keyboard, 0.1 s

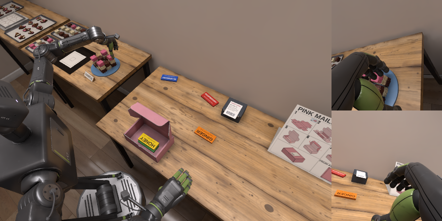R -19 745 231, 25 76 60, 69 -57 44, 64, tips 16 7 125, 21 86 125, 4 86 125, -13 86 122, -27 89 109. L -383 734 1030, 0 100 2, -8 2 -100, 68, tips 15 -5 124, 21 -89 125, 4 -89 125, -13 -89 122, -27 -88 110. Base. Camera 1842, -6 80 60, 100 8 0

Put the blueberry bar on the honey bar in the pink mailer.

L> a7 w22 q1
